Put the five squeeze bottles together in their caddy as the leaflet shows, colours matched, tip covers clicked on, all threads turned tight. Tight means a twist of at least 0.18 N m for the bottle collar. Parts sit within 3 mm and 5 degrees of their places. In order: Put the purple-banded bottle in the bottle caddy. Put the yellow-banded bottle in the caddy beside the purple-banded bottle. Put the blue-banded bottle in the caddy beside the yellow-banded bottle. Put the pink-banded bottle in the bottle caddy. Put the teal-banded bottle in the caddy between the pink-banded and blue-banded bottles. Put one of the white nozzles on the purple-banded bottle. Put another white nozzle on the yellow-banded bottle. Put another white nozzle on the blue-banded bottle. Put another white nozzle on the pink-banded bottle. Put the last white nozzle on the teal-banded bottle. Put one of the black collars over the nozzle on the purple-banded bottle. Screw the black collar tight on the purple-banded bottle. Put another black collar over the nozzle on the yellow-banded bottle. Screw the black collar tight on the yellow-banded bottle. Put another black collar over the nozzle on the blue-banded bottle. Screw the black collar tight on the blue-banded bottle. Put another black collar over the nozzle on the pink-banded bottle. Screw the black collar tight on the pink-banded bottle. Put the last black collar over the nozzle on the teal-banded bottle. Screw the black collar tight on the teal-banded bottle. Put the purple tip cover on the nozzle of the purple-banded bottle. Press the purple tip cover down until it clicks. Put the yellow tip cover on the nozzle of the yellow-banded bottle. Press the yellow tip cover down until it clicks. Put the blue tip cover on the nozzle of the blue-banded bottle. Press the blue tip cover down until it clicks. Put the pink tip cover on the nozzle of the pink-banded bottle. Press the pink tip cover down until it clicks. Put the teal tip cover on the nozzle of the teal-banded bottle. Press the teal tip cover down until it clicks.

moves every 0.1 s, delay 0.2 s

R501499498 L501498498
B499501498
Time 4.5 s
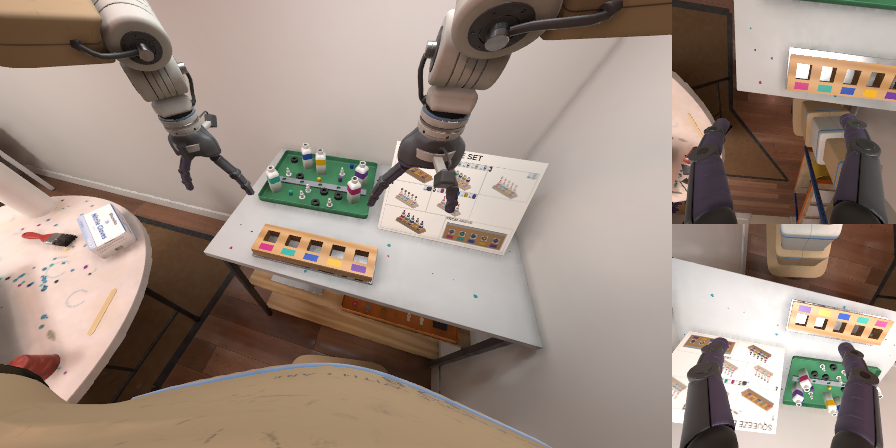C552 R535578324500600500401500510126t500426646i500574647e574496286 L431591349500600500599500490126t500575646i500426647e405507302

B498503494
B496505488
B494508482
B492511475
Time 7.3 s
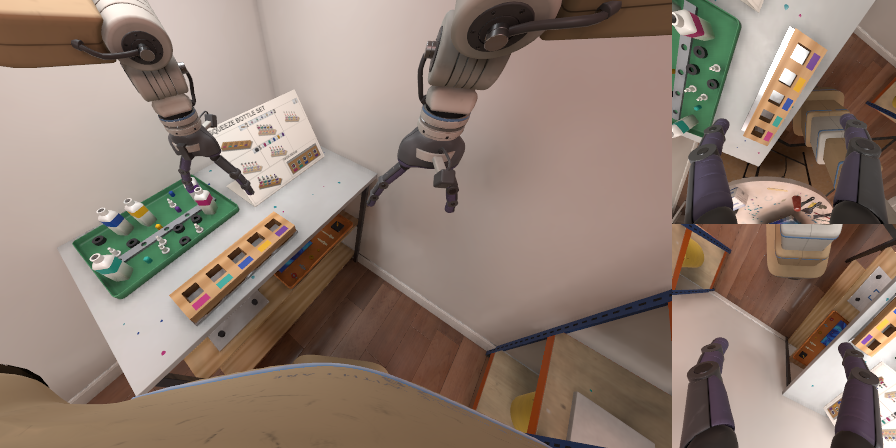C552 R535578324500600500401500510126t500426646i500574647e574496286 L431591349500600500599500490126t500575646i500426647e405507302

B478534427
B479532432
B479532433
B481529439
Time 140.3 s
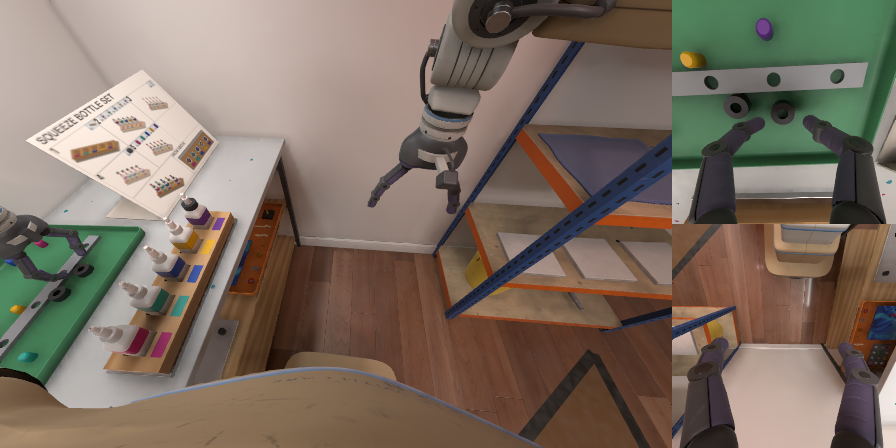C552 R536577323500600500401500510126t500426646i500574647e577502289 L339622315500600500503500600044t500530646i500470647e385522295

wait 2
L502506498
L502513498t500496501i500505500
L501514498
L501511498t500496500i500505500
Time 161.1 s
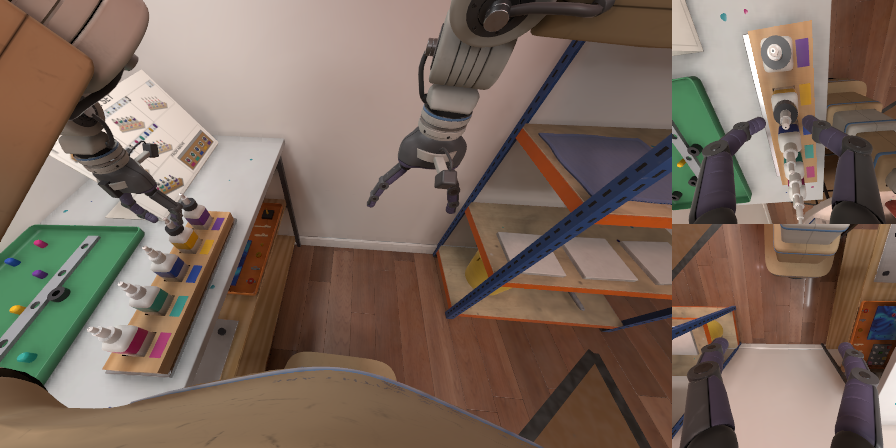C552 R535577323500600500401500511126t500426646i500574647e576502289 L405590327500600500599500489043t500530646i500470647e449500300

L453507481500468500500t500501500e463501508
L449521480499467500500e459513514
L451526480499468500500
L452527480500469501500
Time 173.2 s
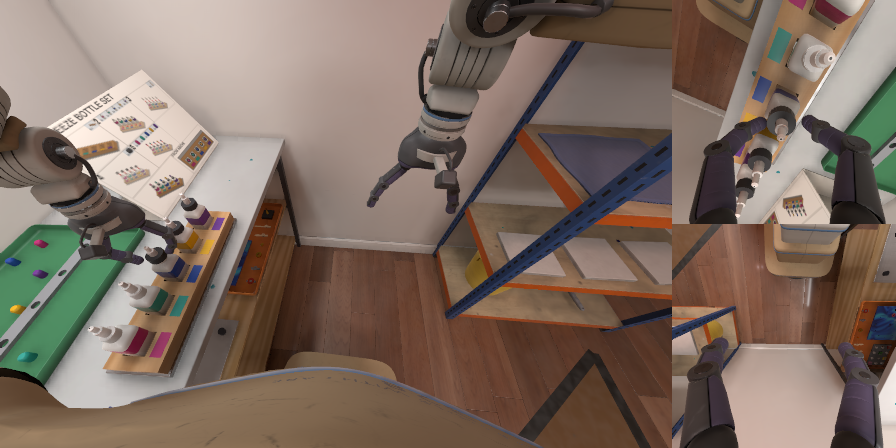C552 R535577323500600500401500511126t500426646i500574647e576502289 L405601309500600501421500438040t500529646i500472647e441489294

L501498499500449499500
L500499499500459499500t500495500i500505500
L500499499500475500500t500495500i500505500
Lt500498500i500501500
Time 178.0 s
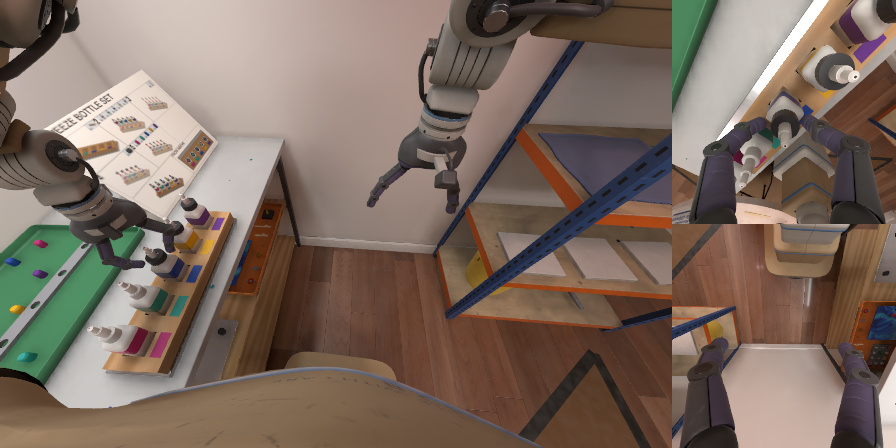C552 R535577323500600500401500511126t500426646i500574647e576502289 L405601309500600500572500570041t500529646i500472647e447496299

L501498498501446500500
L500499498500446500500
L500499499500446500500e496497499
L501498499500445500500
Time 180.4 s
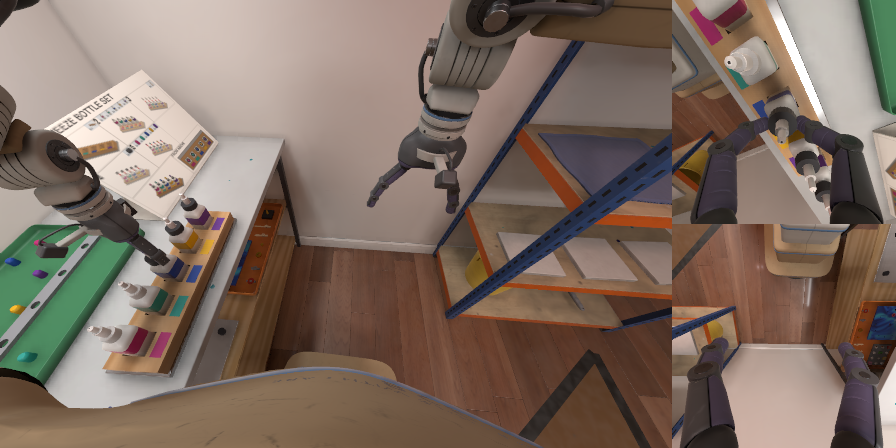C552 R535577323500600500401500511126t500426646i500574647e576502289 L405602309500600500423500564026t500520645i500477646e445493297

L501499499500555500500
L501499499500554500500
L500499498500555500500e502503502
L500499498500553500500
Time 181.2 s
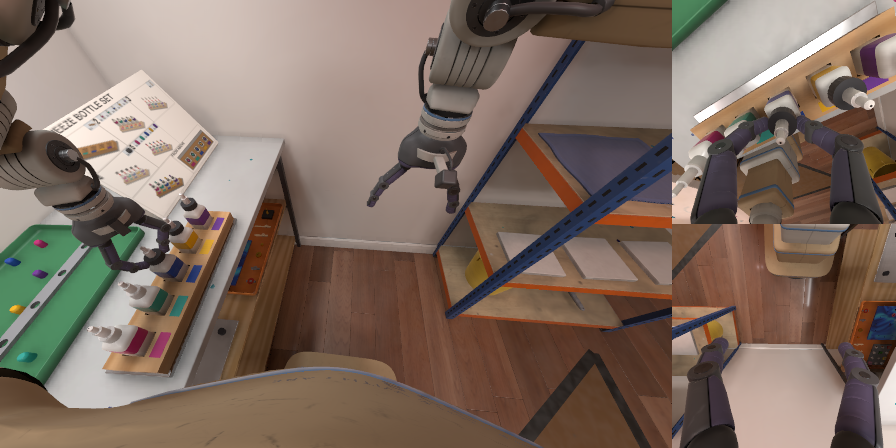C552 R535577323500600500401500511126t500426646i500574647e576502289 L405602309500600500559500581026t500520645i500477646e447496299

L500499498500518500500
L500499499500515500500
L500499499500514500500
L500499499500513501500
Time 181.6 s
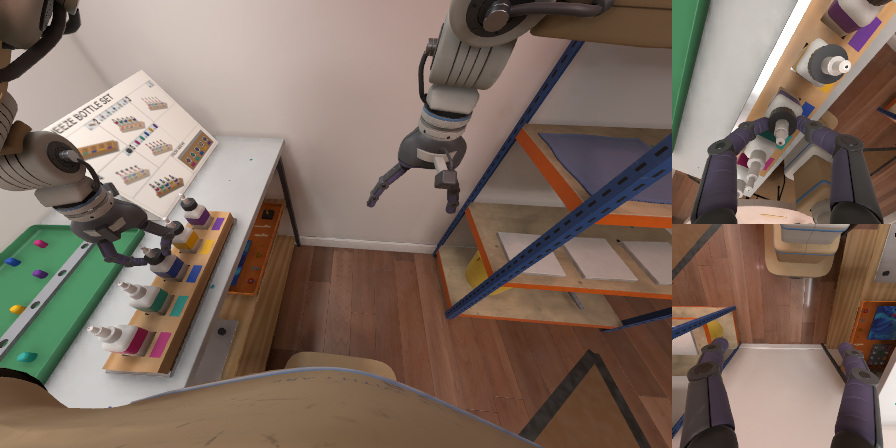C552 R535577323500600500401500510126t500426646i500574647e576502289 L405602309500600500587500550026t500520645i500477646e447497299

L500499499500514501500
L500499499500514500500
L500499499500512500500
L499499499500509500500
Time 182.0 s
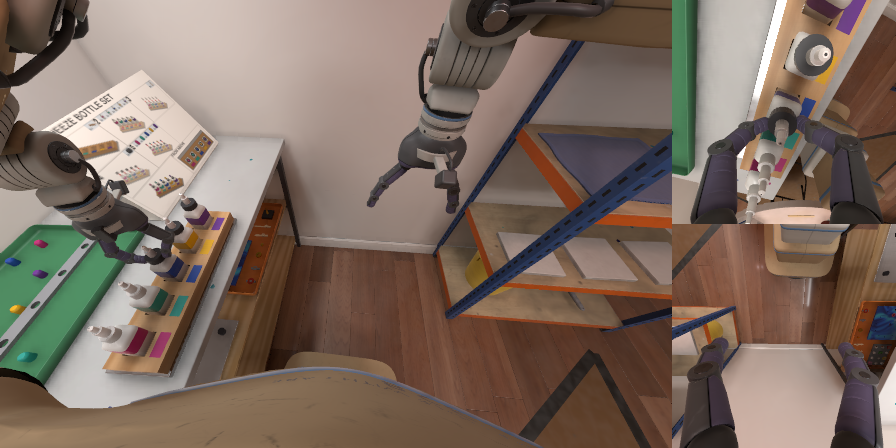C552 R535577323500600500401500511126t500426646i500574647e576502289 L405602309500600500595500531026t500520645i500477646e448497299

L500499499500506501500
L500499499500499500500
hold
hold
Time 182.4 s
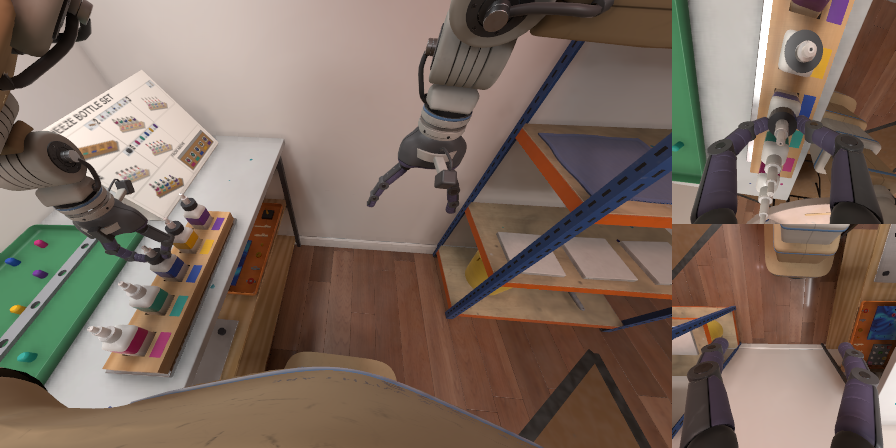C552 R535577323500600500401500511126t500426646i500574647e576502289 L405602309500600500598500522026t500520645i500477646e448498299

hold
hold
Lt500477490i500535483
Lt500490497i500516495
Lt500501500i500499500
Lt500503500i500497500
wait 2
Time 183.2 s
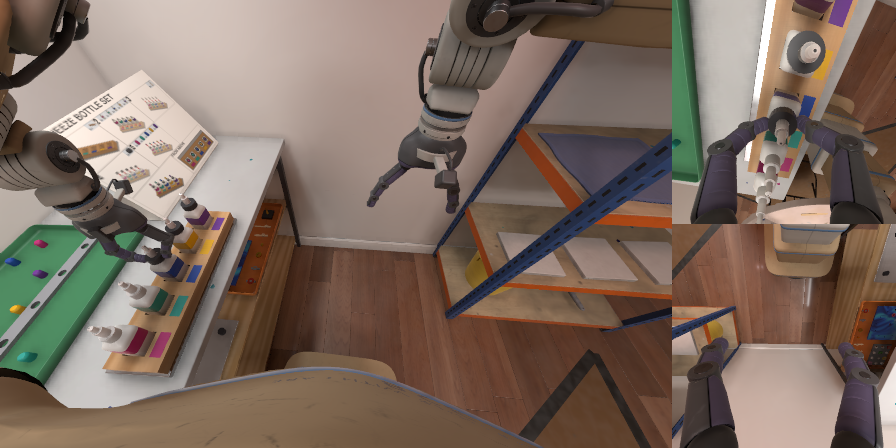C552 R535577323500600500401500511126t500426646i500574647e576502289 L405602309500600500597500523028t500521645i500477646e448498300

L501498498t500504500i500497500
L501488498t500506500i500495500
L501474499t500506501i500496501
L497460497500496501500
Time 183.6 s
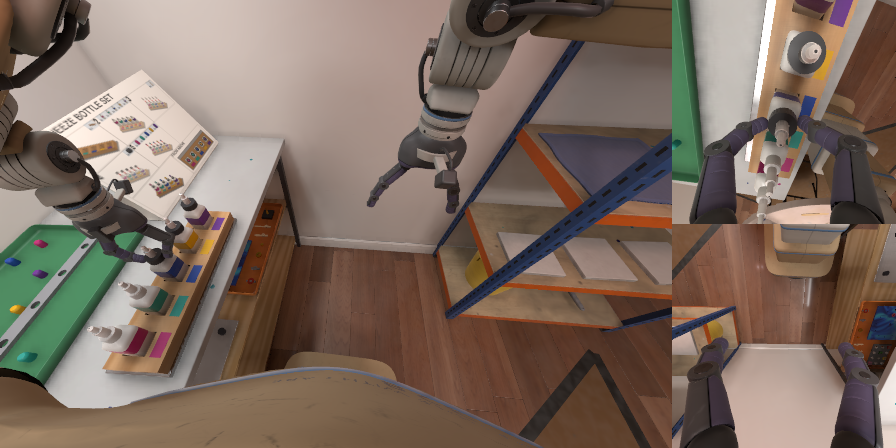C552 R535577323500600500401500511126t500426646i500574647e576502289 L405601309500600500597500523036t500525645i500473646e448497298

L491452494499490502500
L475467486499483502500t500501500e488481487
L456491478499477503500e469493503
L445510474499475503500e457503514
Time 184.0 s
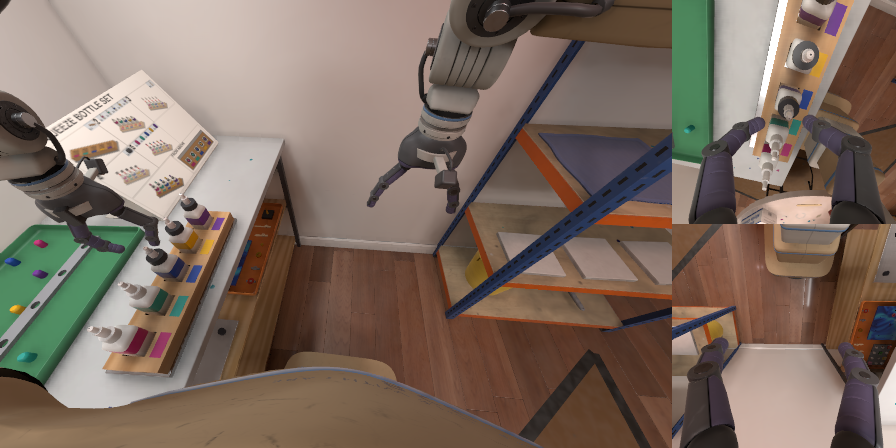C552 R535577323500600500401500510126t500426646i500574647e576502289 L402585308498600500595502532044t500530646i500470647e448487291

L443517473499475504500e453510516
L446518473499476505500e453513513
L446518472499476505500e451515509
L446518472500476505500e450516505
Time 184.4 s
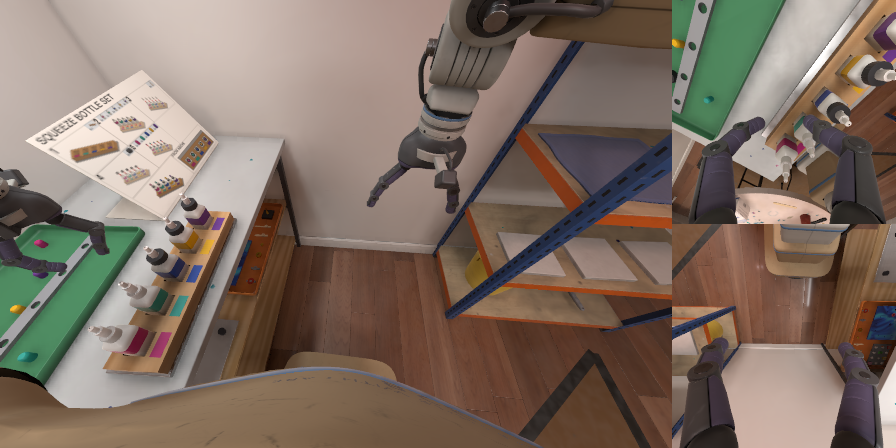C552 R535577323500600500401500510126t500426646i500574647e576502289 L383588299495600498580505560044t500531646i500470647e434488295

L446518472501475506500e450518501
L446518473501476506500e452518497
L445518473501476506500e451520493
L446518473501476506500e453521489
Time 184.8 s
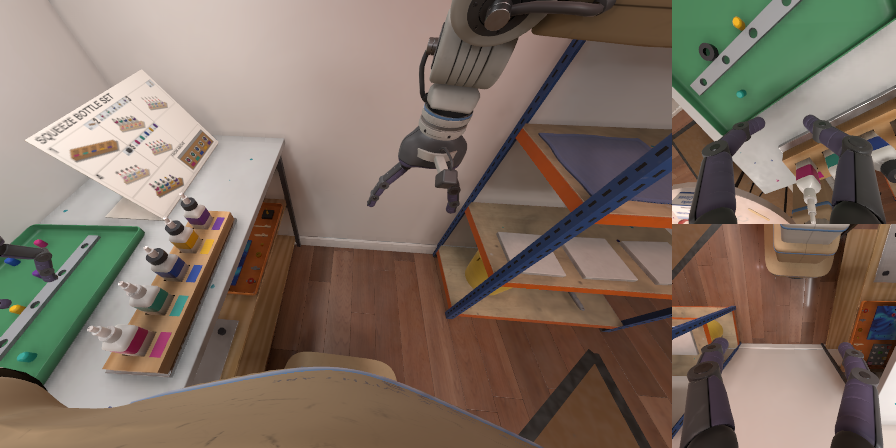C552 R535577323500600500401500510126t500426646i500574647e576501289 L360596287491599495553509584044t500531646i500470647e412494296

L446518473502476507500e455521484
L447518474502477507500e458522480
L447518474503477507500
L446518473503476507500
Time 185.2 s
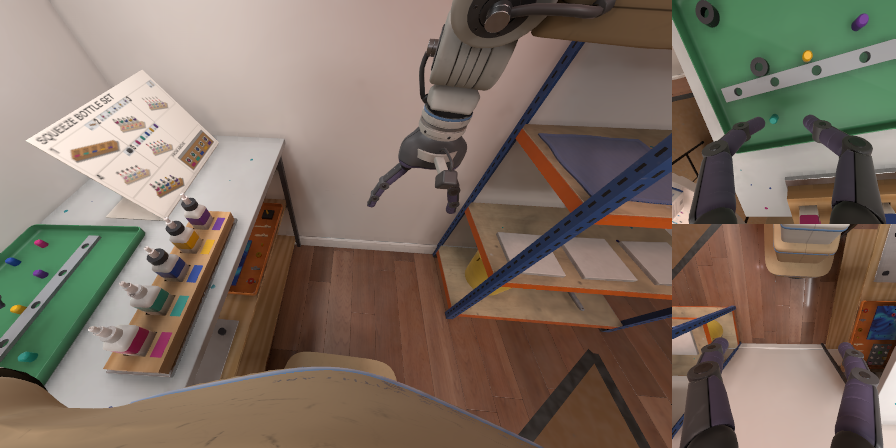C552 R535577323500600500401500510126t500426646i500574647e577502289 L333606274485599491515511598044t500531646i500470647e386505288

L445518473503476507500
L448517475504478507500
L453515477504479507500
L460513480503482507500
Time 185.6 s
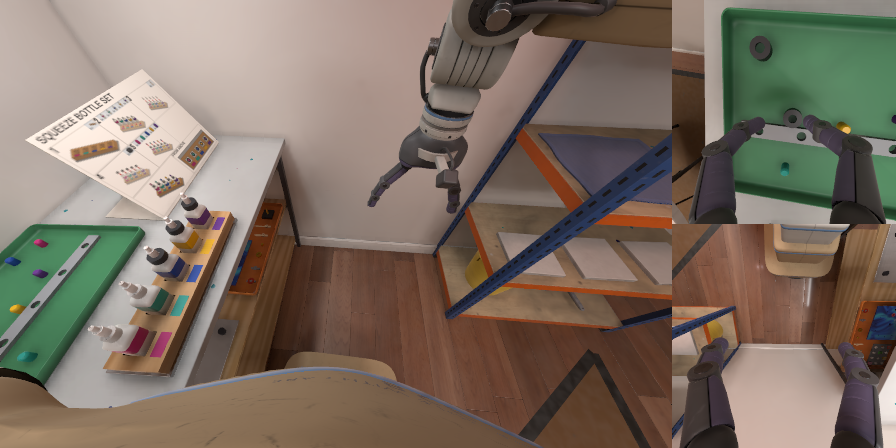C552 R536577323500600500401500510126t500426646i500574647e577502289 L310615263481598489480508598044t500531646i500470647e370517275

L468509485502486506500
L478505490502491504500
L487502493502495503500
L493500496501497502500
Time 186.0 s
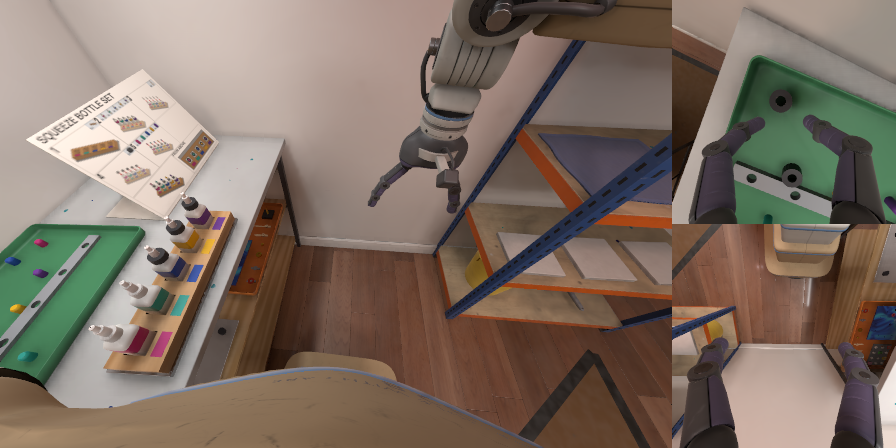C552 R536577323500600500401500510126t500426646i500574647e577502290 L294620255477596487456502590044t500531646i500470647e363527263

hold
L500499499
hold
hold
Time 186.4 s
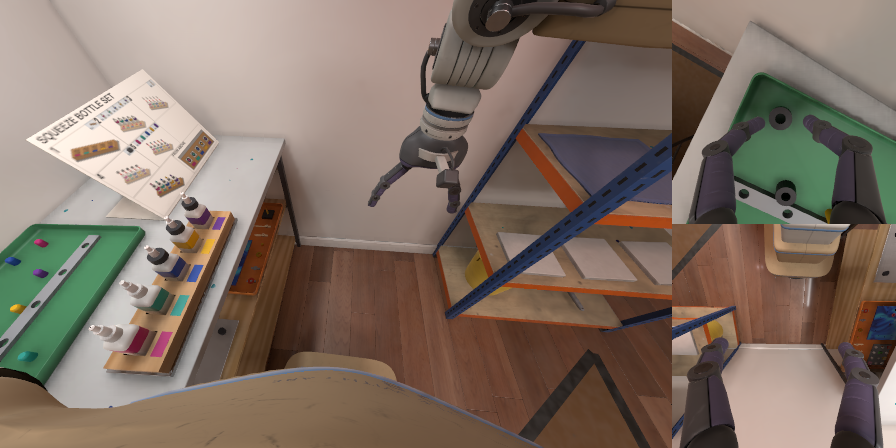C552 R536577323500600500401500511126t500426646i500574647e577502290 L291621254476596487453501588044t500531646i500470647e362529262

hold
L503506497500499501500
L505513495t500495500i500505500
L504514496
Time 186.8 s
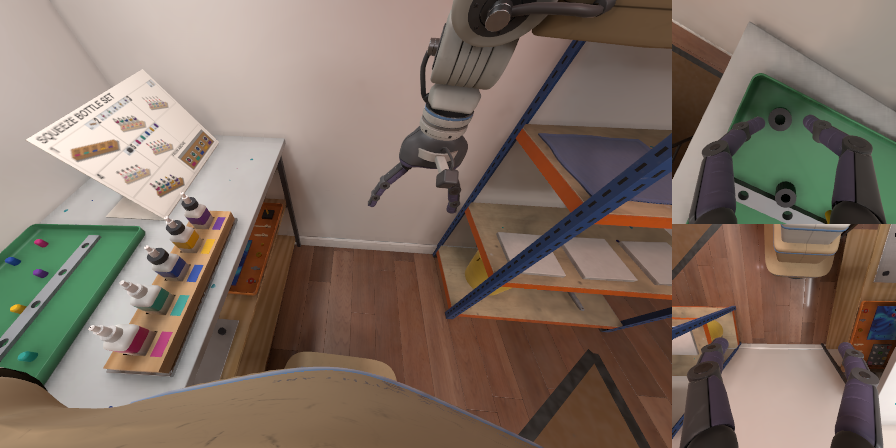C552 R536577323500600500401500511126t500426646i500574647e577502290 L291622254476596487453500588044t500531646i500470647e362529261

L502512498501500500500t500495500i500505500
L501506498t500495500i500505500
Lt500495500i500505500
L502498499t500495500i500505500
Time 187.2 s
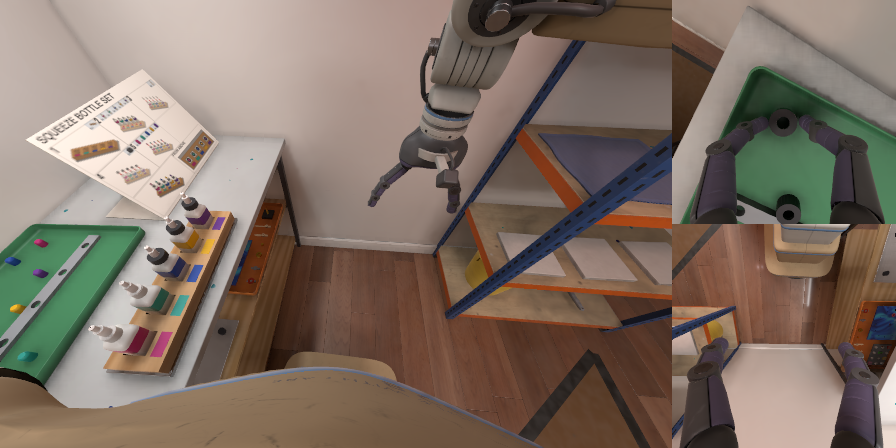C552 R536577323500600500401500510126t500426646i500574647e577502289 L292628253476596487452500588034t500526646i500475647e362532261

Lt500498499i500504499
L502497500t500493497i500512496
L504488501501498500500t500489496i500520493
L509478503502494500500i500517494
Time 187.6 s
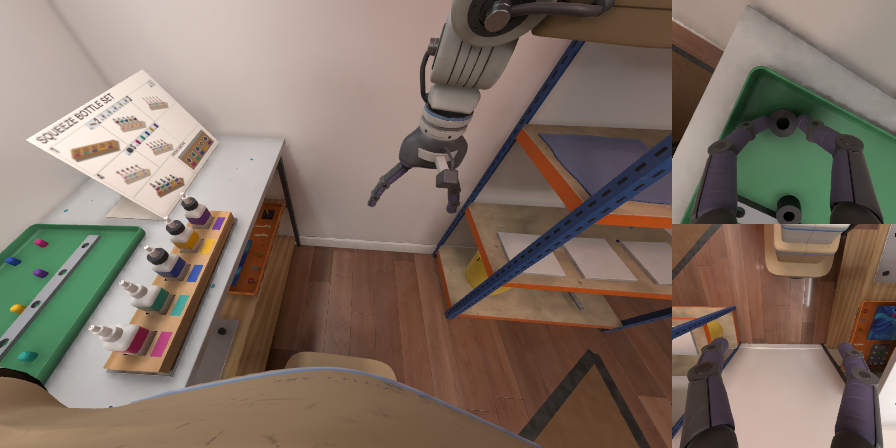C552 R536577323500600500401500511126t500426646i500574647e577502290 L292628253475596487452500588030t500523646i500476647e361533261

L525478512504485499500t500494498i500510497
L540485519505477497500i500509497
L546490523505473497500t500493498i500511497e515469518
L550493526505472497500t500491497i500513496
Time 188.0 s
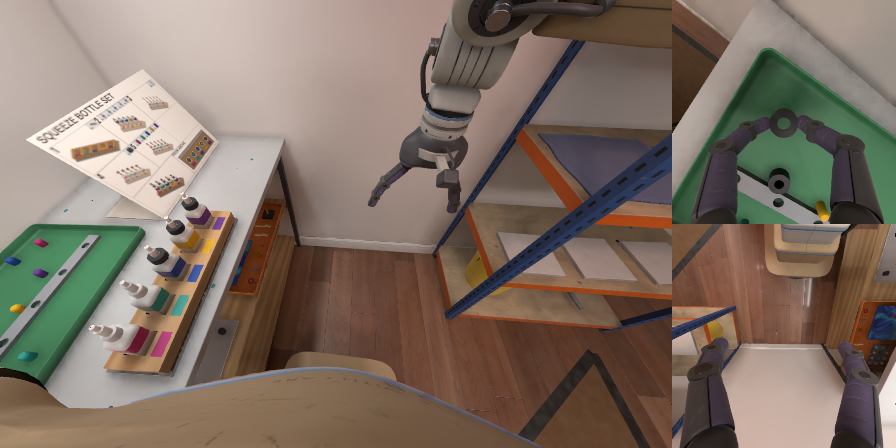C552 R536577323500600500401500511126t500426646i500574647e577502290 L299622257478597488440496580028t500523646i500477646e364525266

L550496525505473496500t500490497i500515495
L550497526504473496500t500489496i500517494
L549498526503473496500t500487496i500519493
L550498527503472496500
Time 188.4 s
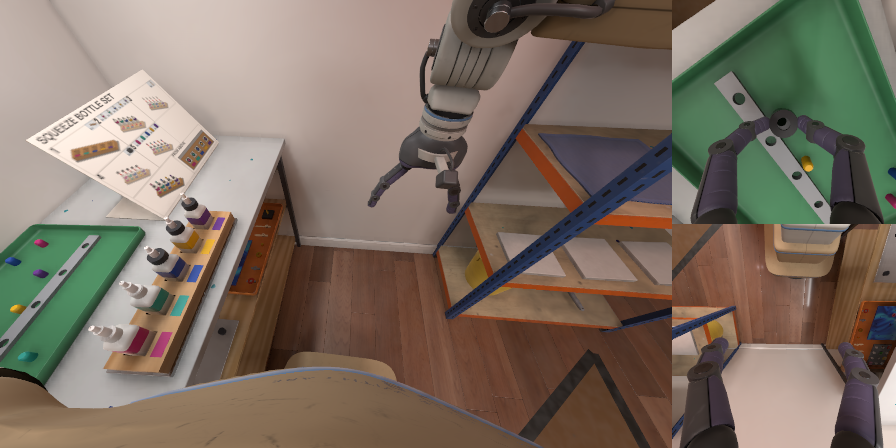C552 R536577323500600500401500511126t500426646i500574647e577502289 L319620268487598488413494549028t500522646i500478646e371512273

L547498524502474496500t500488496
L544498522501476496500
L537498519501480497500e505493501
L527498514501485498500
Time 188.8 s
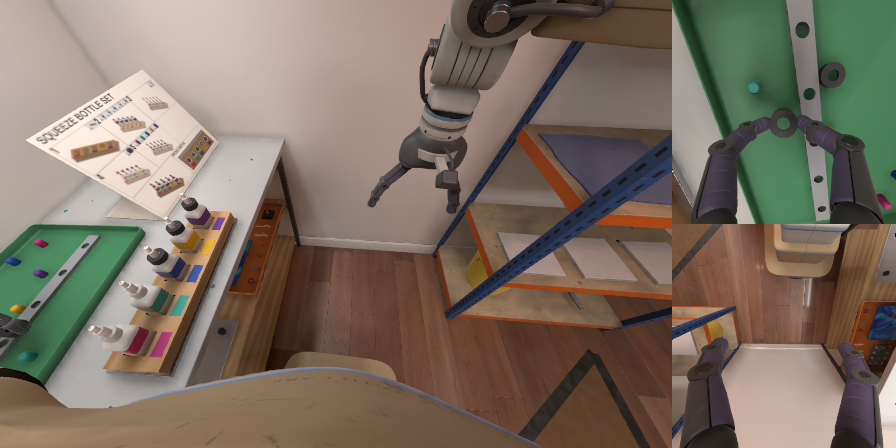C552 R536577323500600500401500511126t500426646i500574647e577502289 L342620281497599488400498506028t500522646i500478646e378503277

L515499506500492498500
L506499501500497499500t500492497i500513496
Lt500496499i500508498
hold
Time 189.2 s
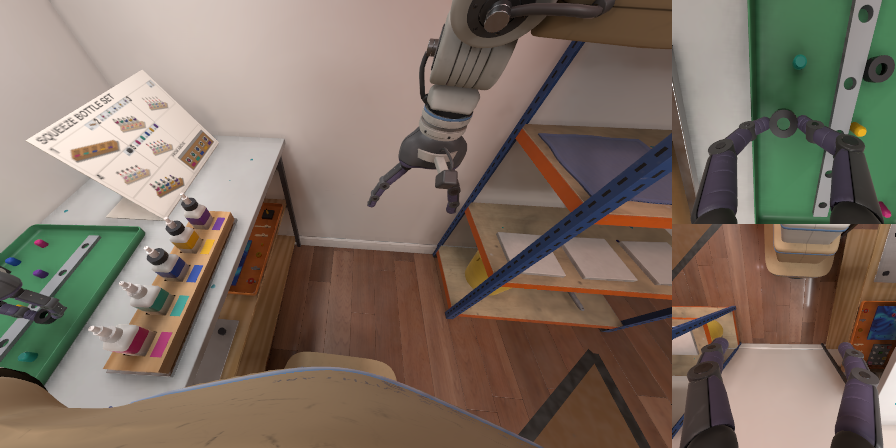C552 R535577323500600500401500511126t500426646i500574647e577502289 L349620285500599488400499492028t500522646i500478646e379501277

L500497499t500495499
R501496498 L500495499i500507498e502499505
R501490498e497492500 L501490499e506495510
R501484499e497485500 L501483499e507489512
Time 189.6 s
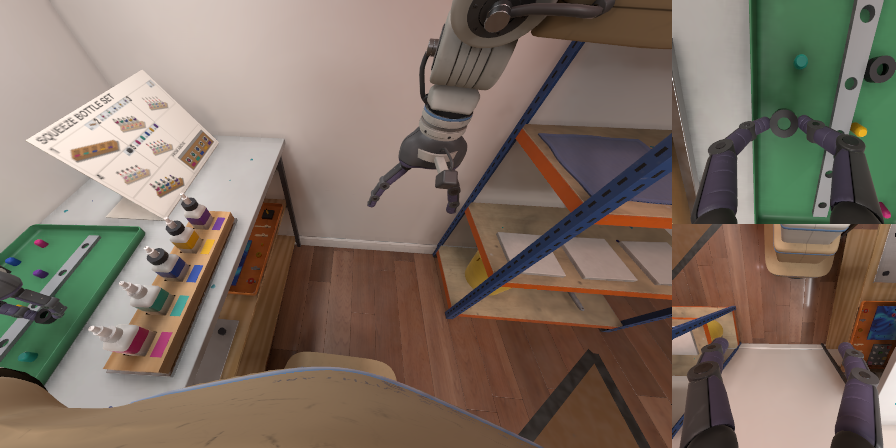C552 R535577323500600500401500510126t500426646i500574647e577502289 L349620285501599489400500492029t500523646i500478646e379501277

R502479499e497480500 L501478499e506484511
R501474498e496476499 L500473499e506480510
R501470498e495475498 L500470498e508478509
R501474498e496478499 L501473499e506481507
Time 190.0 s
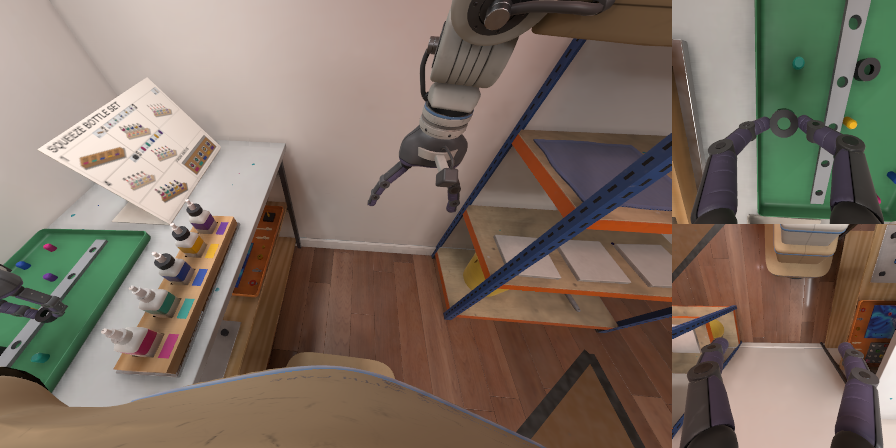C552 R536577323500600500401500510126t500426646i500574647e577503289 L349619285500599489400500492029t500523646i500477646e382503281

R501478498e497480500 L502477499e503483506
R501479499e497480500 L501478499e502484505
R501478499e497480500 L501477499e502483505
R501478498e497480500 L501477499e502483505
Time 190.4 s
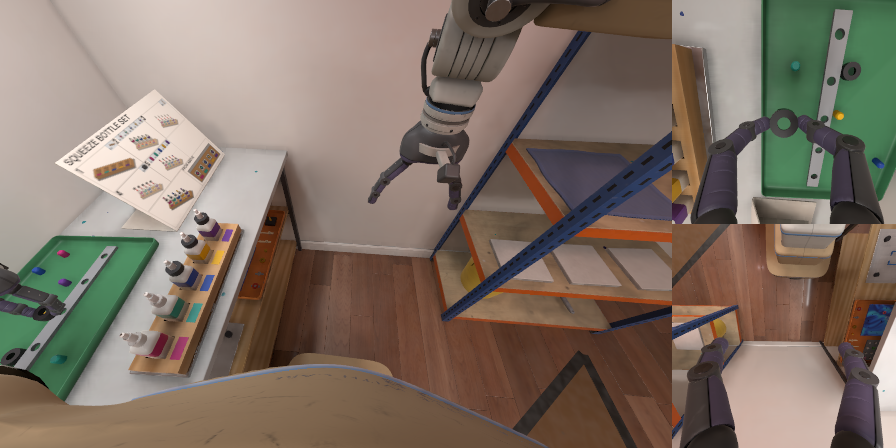C552 R536575324500600500401500511126t500426646i500574647e576500289 L349618286501599489400500492029t500523646i500477646e385502285

R501477498e497479500 L501477498e502483505
R502479498e497480501 L501478498e502484505
R501479498e497480501 L501478499e502484505
R501479498e497480501 L501478499e502484505
